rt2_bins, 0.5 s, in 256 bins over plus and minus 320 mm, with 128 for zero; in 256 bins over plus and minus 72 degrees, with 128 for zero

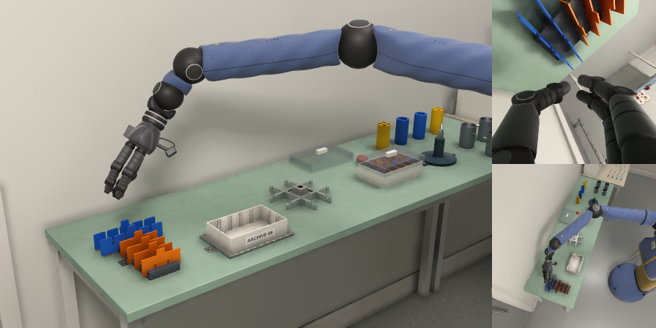R 1053 147 146, 17 62 -77, -46 74 49, 10, tips 0 -17 176, 15 15 178, -15 15 178. Base. Camera 29 1232 794, 48 -79 -37, -86 -52 -1

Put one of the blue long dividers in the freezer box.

0 125 126 103 128 128 129 237 128 128 128 128 128 128 128 128 128 128 128 128
